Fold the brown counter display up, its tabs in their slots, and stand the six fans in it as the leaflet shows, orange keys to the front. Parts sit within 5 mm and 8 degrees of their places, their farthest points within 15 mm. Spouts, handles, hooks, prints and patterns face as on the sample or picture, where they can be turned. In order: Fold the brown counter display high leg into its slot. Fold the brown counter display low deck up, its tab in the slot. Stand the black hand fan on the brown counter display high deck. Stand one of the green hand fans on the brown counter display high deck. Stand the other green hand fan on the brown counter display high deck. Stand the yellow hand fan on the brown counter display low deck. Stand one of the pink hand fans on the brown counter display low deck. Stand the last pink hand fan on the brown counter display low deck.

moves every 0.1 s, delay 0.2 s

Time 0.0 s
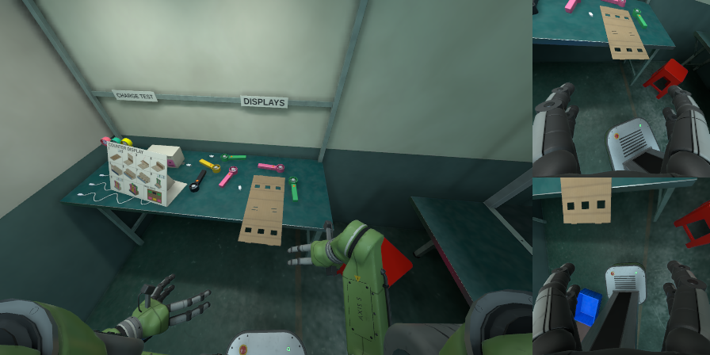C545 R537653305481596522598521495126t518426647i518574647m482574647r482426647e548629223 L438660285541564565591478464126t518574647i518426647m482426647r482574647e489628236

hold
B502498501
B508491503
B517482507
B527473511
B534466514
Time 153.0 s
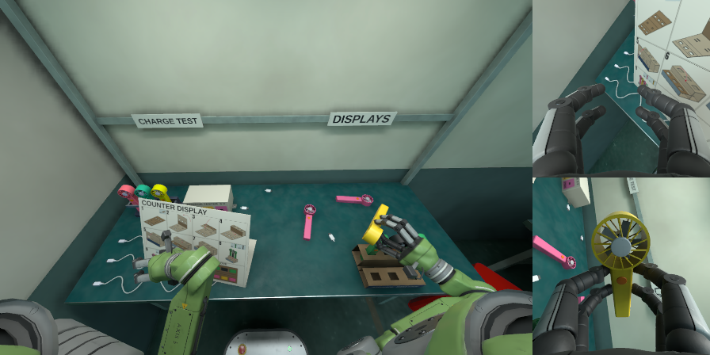C545 R588627321443502582514402512023t518481646i518520646m482520646r482481646e553643243 L413642300423557527560553560045t518530647i518469647m482469647r482531647e444648221

B471499500
B466500500
B472500500
hold
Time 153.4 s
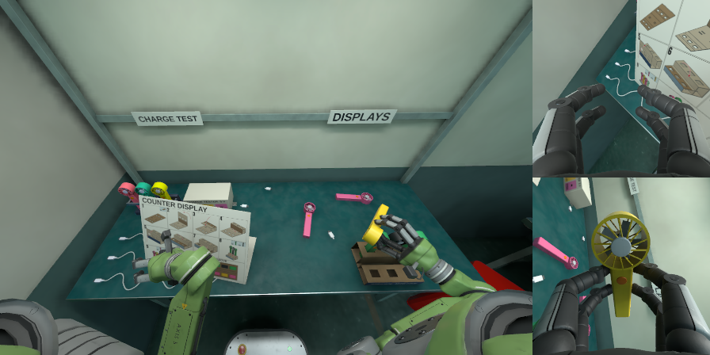C545 R588627320443502582514402513023t518481646i518520646m482520646r482481646e553643238 L413642298423558527560553559045t518530647i518469647m482469647r482531647e443647216

hold
hold
hold
hold
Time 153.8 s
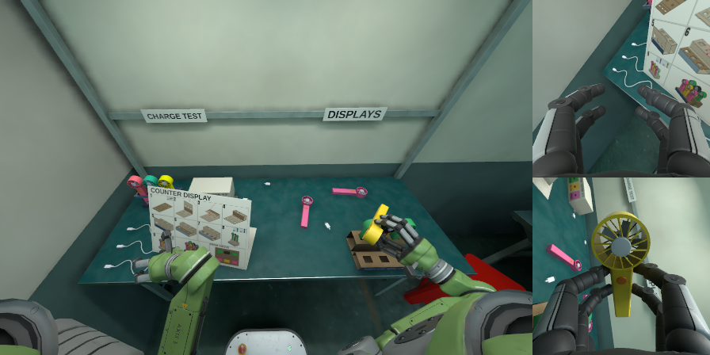C544 R588627323443502582514402512023t518481646i518520646m482520646r482481646e553643246 L413642301423557527560553560045t518530647i518469647m482469647r482531647e444648225

hold
hold
hold
hold
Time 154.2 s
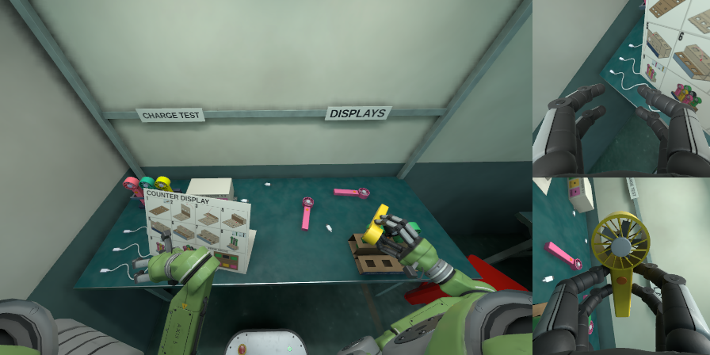C545 R588627321443502582514402512023t518481646i518520646m482520646r482481646e553643242 L413642299423557527560553560045t518530647i518469647m482469647r482531647e444648220

hold
R501501500499501501500
R505502491497504507500
R511504482494509515500
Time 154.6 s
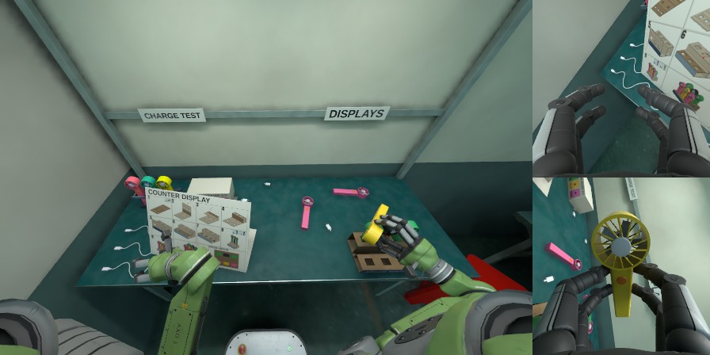C545 R588627321443502582515402512023t518481646i518520646m482520646r482481646e553643243 L413642300423557527560553560045t518530647i518469647m482469647r482531647e444648221

R517507476491512522500
R521511475489514526500
R524516478488515530500
R526520483488516532500
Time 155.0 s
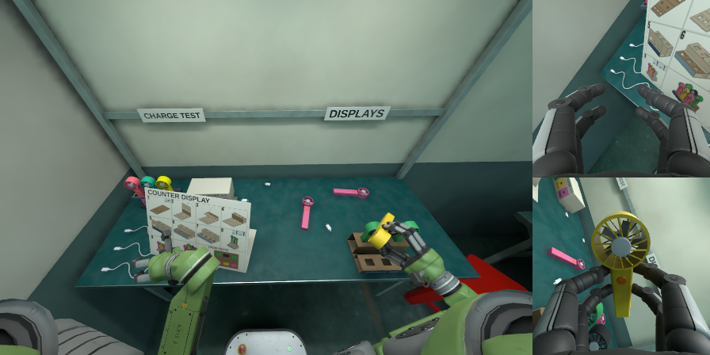C545 R594629315455498589539410518023t518481646i518520646m482520646r482481646e547643241 L413642300423557527560553560045t518530647i518469647m482469647r482531647e444648221

R528524488488515534500
R529527493488514535500
R530528497488513535500
R529529500489512535500
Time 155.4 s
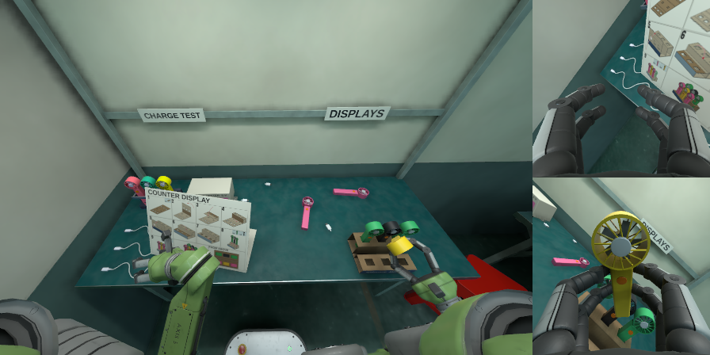C545 R605638308476498597579441519023t518481646i518520646m482520646r482481646e544643241 L413642300423557527560553560045t518530647i518469647m482469647r482531647e444648221

R526528502490511534500
R523526503491511532500
R518521504492509528500
R513516505494507522500
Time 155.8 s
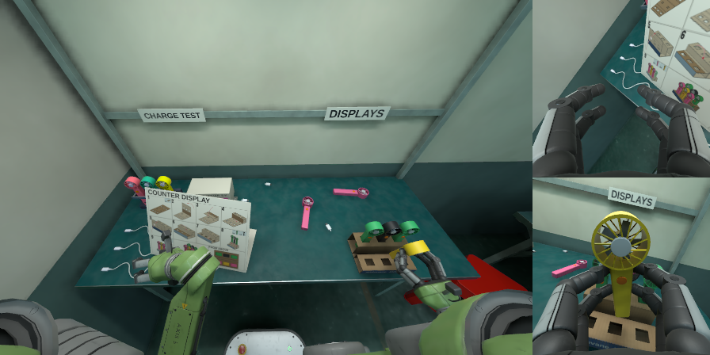C545 R617650308491505599599489509023t518481646i518520646m482520646r482481646e546643241 L413642300423557527560553560045t518530647i518469647m482469647r482531647e444648221

R507509503496505513500
hold
hold
hold
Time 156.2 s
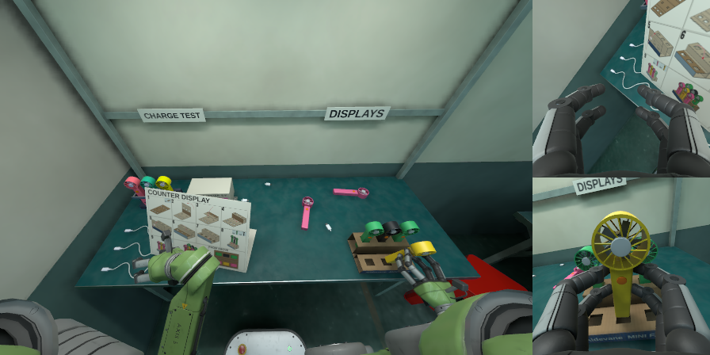C545 R622656310498510599599516500023t518481646i518520646m482520646r482481646e547643241 L413642300423557527560553560045t518530647i518469647m482469647r482531647e444648221

hold
hold
R499499500
hold
R499500500
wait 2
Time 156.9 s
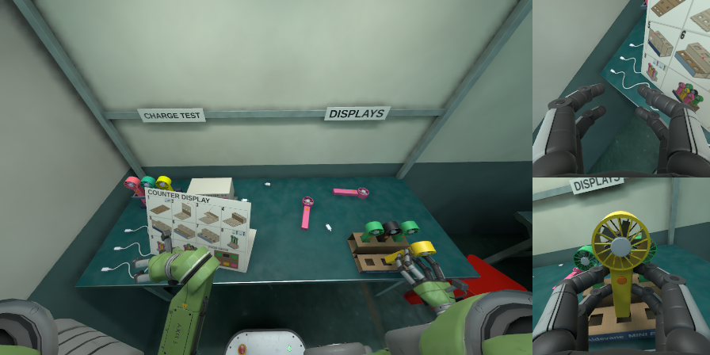C545 R622656310498511599599516500023t518481646i518520646m482520646r482481646e547643241 L413642300423557527560553560045t518530647i518469647m482469647r482531647e444648221

hold
R499501500
R499503500
R499505501
R499505501
R498504500
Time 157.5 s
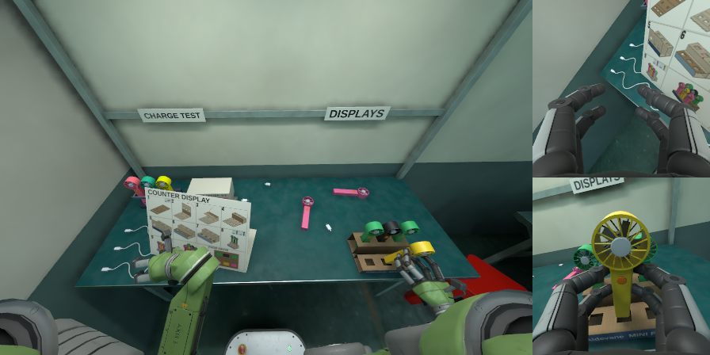C545 R622657310498511599599516500023t518481646i518520646m482520646r482481646e547643241 L413642300423557527560553560045t518530647i518469647m482469647r482531647e444648221

R499503499
R500502498
R501501497
R501501497
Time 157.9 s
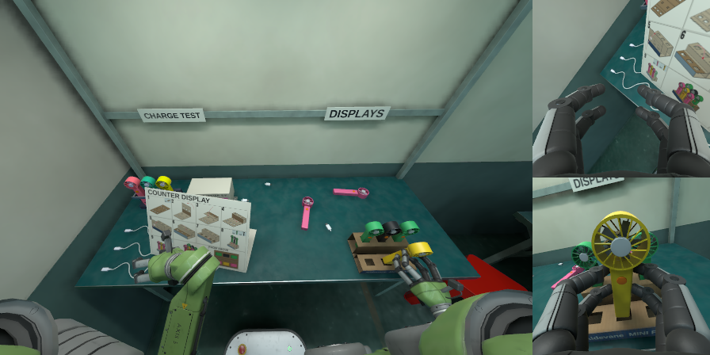C545 R622659310498510599599516500023t518481646i518520646m482520646r482481646e547643241 L413642300423557527560553560045t518530647i518469647m482469647r482531647e444648221

R501501499
R500502500
R499503500
R499504500
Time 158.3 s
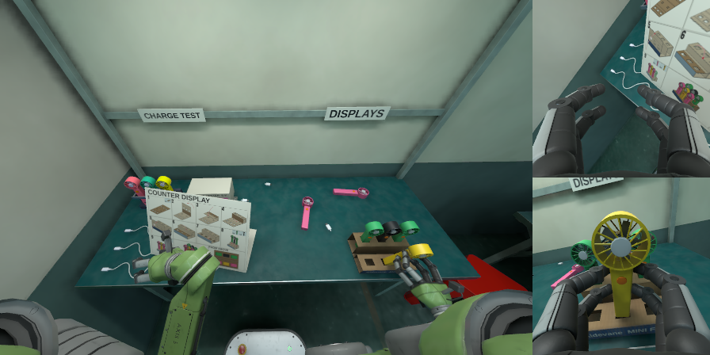C545 R622660309498510599599516500023t518481646i518520646m482520646r482481646e547644241 L413642300423557527560553560045t518530647i518469647m482469647r482531647e444648221

R499504501
R499505501
R498505501
R498505500500500499500t501531483i500455471m500455471r500543473
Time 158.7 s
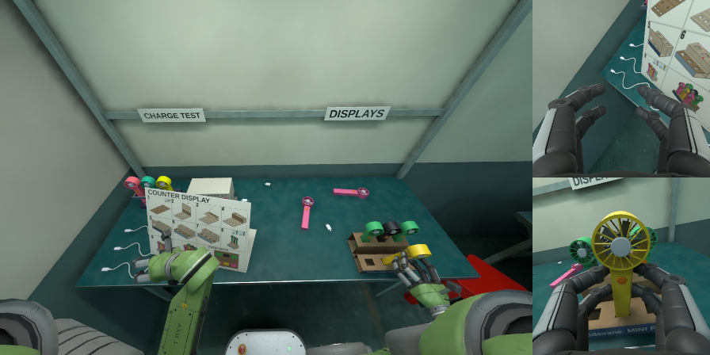C545 R622662310498510599599516500023t518481646i518520646m482520646r482481646e547644241 L413642300423557527560553560045t518530647i518469647m482469647r482531647e444648221

R498505500
R498505501499500499500
R497505501
R497504501499499498500
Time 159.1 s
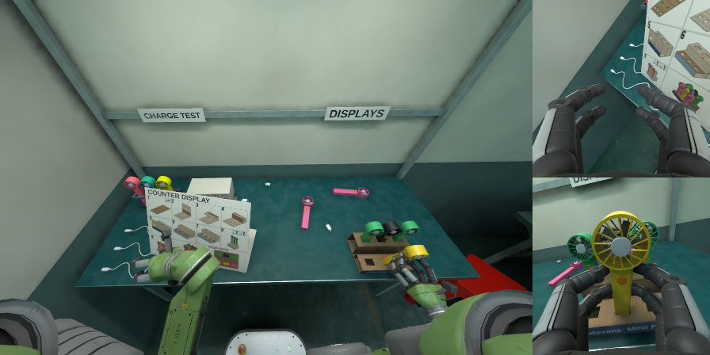C545 R621664310498511599599515500023t519481646i518520646m482520646r482481646e547644241 L413642300423557527560553560045t518530647i518469647m482469647r482531647e444648221

R497504502498499497500
R496503503497500496500
R496502503496500495500
R496502503496500494500
